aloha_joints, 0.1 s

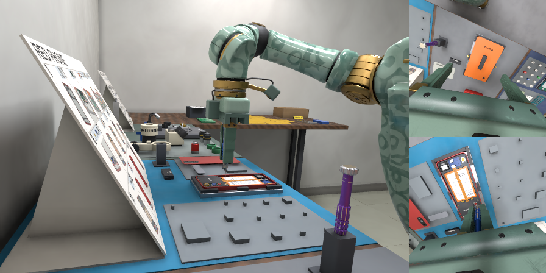R joints 139 47 -121 110 -101 90 -139, 527 -239 80, -1 0 -100, 21 98 0, 13. L joints 139 44 -95 97 159 -129 101, 535 224 234, 0 0 -100, 0 100 0, 110. Torso joints 141. Base. Camera 807 268 221, -40 -90 -18, -91 40 5
[2.418, 0.766, -1.658, 1.696, 2.778, -2.243, 1.763, 1.00, 2.426, 0.827, -2.120, 1.924, -1.754, 1.575, -2.428, 0.12, 0.141, 0.000, 0.000, 0.000]

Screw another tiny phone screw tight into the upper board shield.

[2.418, 0.766, -1.658, 1.696, 2.778, -2.243, 1.763, 1.00, 2.424, 0.823, -2.121, 1.924, -1.757, 1.574, -2.423, 0.00, 0.141, 0.000, 0.000, 0.000]
